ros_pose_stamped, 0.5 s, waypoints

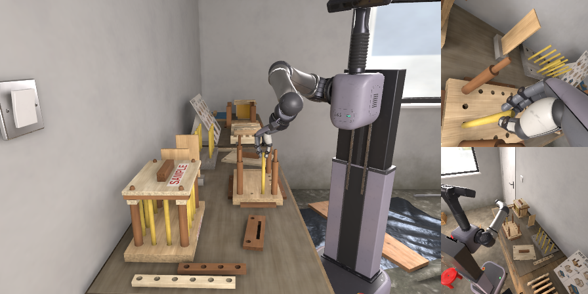R 548 -47 184, -3 2 -100, 5 -100 -2, 5, tips 13 29 104, 20 47 105, 5 48 105, -8 34 53. Base. Camera 1240 573 483, -61 -74 -28, -77 64 -2
pose: {position: {x: 0.5484, y: -0.0472, z: 0.1845}, orientation: {x: -1.000, y: -0.024, z: 0.013, w: 0.008}}
gripper: {position: 0.0054}
thumb: {thumb_x: 0.0126, thumb_y: 0.0291, thumb_z: 0.1044}
index: {index_x: 0.0204, index_y: 0.0465, index_z: 0.1054}
middle: {middle_x: 0.0052, middle_y: 0.0478, middle_z: 0.1053}
ring: {ring_x: -0.0085, ring_y: 0.0337, ring_z: 0.0533}
base: {forward: 0.0000, left: 0.0000, turn_left: 0.000}

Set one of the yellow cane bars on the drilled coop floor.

pose: {position: {x: 0.5485, y: -0.0468, z: 0.1786}, orientation: {x: -1.000, y: -0.024, z: 0.012, w: 0.009}}
gripper: {position: 0.0000}
thumb: {thumb_x: 0.0130, thumb_y: 0.0327, thumb_z: 0.1035}
index: {index_x: 0.0197, index_y: 0.0444, index_z: 0.1053}
middle: {middle_x: 0.0052, middle_y: 0.0460, middle_z: 0.1051}
ring: {ring_x: -0.0085, ring_y: 0.0337, ring_z: 0.0532}
